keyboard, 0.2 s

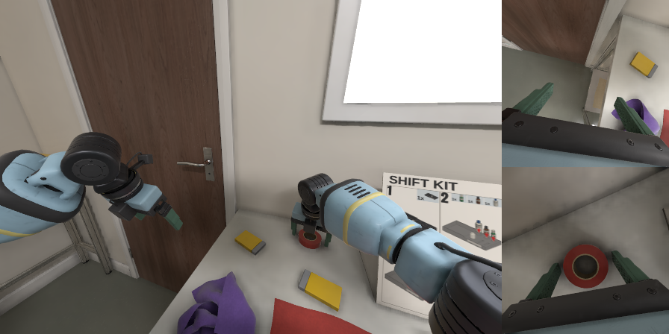R 196 406 442, 12 97 23, 88 1 -48, 92. L -237 272 355, 13 91 40, 95 0 -32, 110. Base. Head 19 20. Camera 422, 0 34 94, 100 0 0

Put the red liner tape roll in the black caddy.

R> x37
